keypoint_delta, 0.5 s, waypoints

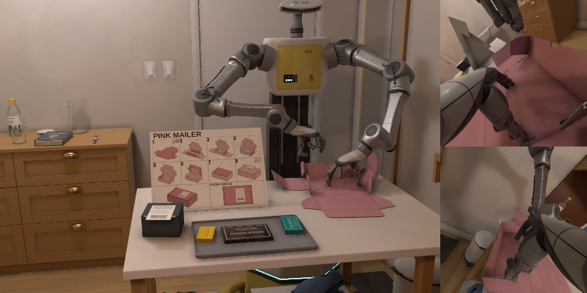R 388 525 1878, 28 96 -3, 95 -28 -11, 29, tips 15 19 122, 17 82 123, 7 47 80, -11 43 71. L 490 617 1762, -3 100 -1, 100 3 0, 104, tips 9 10 132, 25 -113 134, 7 -113 135, -10 -43 72. Base. Camera 633, -1 25 97, 100 2 0

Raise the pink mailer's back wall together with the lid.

R500501498499499501499499501t501501500i500500500m500500500r500500500 L499512500494497503518504501t501496501m497507502r500500500 B500500500
